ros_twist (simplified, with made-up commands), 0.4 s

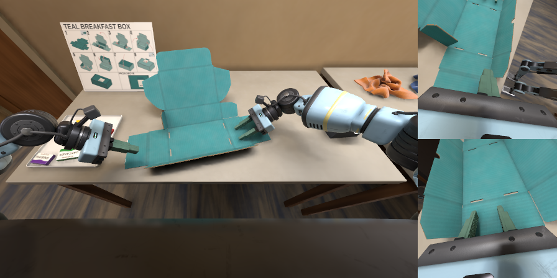R 556 -129 18, -17 75 -63, 97 23 0, 44. L 425 238 98, 17 -66 -74, -97 -24 -1, 0. Base. Head 0 55. Camera 198 0 480, 57 0 -82, 0 -100 0

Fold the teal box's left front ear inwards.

right_twist: {linear: {x: 0.000, y: 0.000, z: 0.000}, angular: {x: 0.00, y: 0.00, z: 0.00}}
right_gripper: {position: 0.044}
left_twist: {linear: {x: -0.158, y: -0.060, z: -0.053}, angular: {x: 0.25, y: 0.07, z: -0.02}}
left_gripper: {position: 0.000}
cmd_vel: {linear: {x: 0.000, y: 0.000}, angular: {z: 0.000}}
head: {pan: 0.00, tilt: 0.00}
